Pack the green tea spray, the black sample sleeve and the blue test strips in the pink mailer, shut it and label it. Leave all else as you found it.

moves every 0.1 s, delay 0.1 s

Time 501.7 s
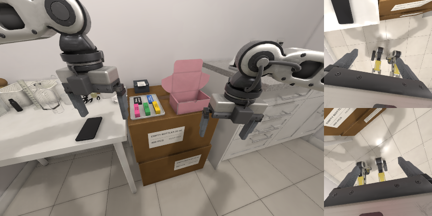C533 R541566307500600500600500491110e605522274 L455549310500600500600500491110e390505281

hold
R500498500 L500498500
R500492500e500492500 L500492500e500492500
R500483500e500483500 L500483500e500483500
R500476500e500477500 L500476500e500477500
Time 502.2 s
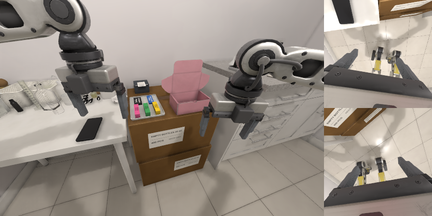C534 R541565307500600500600500491110e605522274 L455548310500600500600500491110e391506281

R500473500e499476500 L500473500e501476500
R500476500e499477500 L500476500e501478500
R500478500e500479500 L500479500e500479500
R500480500e500479500 L500480500e500479500
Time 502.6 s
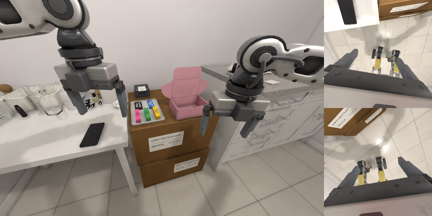C533 R541564307500600500600500491110e605522274 L455547310500600500600500491110e391506281

R500480500e500479500 L500480500e500479500
R500481500e500480500 L500480500e500480500
R500484500e500482500 L500484500e499481500
R500491500e501488500 L500491500e499487501
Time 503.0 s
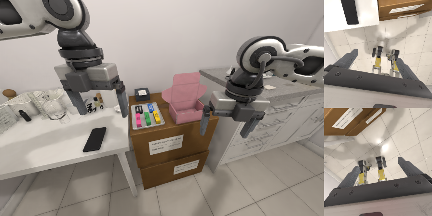C533 R541564307500600500600500491110e605522274 L455547310500600500600500491110e391506281

hold
R500501500
L500500500
hold
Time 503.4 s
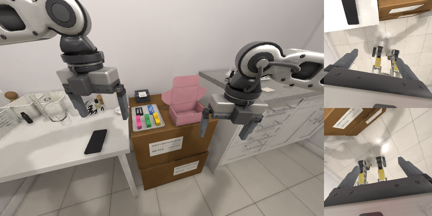C533 R541566307500600500600500491110e605522274 L455549310500600500600500491110e390505281

hold
B500500496
B500500488
B500500476
B500500464
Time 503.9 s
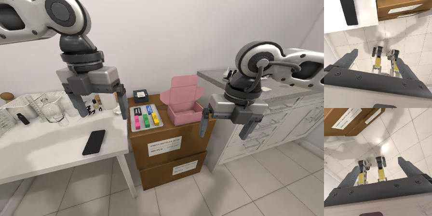C533 R541566307500600500600500491110e605522274 L455549310500600500600500491110e391505281

L501500500 B500500453
R501500499 B500500444
B500500436
B500500430
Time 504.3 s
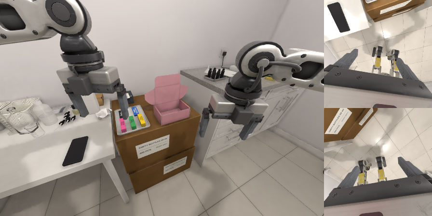C533 R542566307500600500600500491110e604522277 L456549310500600500600500491110e389505278

B500500425
L501500501 B500500421
B500500420
R501500500 B500500421
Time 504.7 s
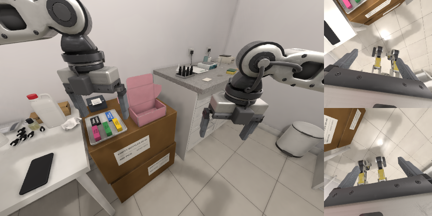C533 R542566306500600500600500491110e605522274 L456549310500600500600500491110e391505281

B500500423
B500500427
B500500432
B500500440
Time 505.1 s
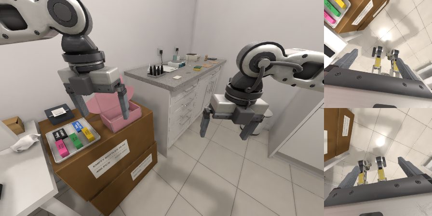C533 R542566307500600500600500491110e604522277 L456549311500600500600500491110e389505279

L499500499 B500500448
R499499500 B500500458
B500500469
R499500501 B500500481
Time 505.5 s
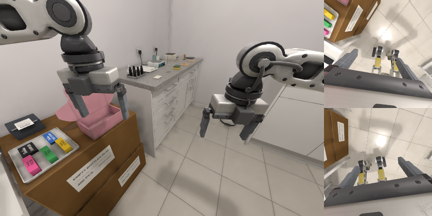C533 R542566307500600500600500491110e605522275 L456549310500600500600500491110e390505280

L499500500
B504500499
R499500500 B512500501
L500500501 B522500500
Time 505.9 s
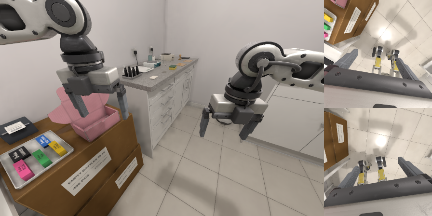C533 R542566307500600500600500491110e605522274 L455549310500600500600500491110e391505281

B531500500
B539500500
B547500500
B553500500
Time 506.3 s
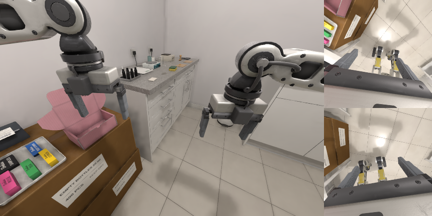C533 R541566307500600500600500491110e605522274 L455549310500600500600500491110e390505281

B559500500
B563500500
B567500500
B570500500
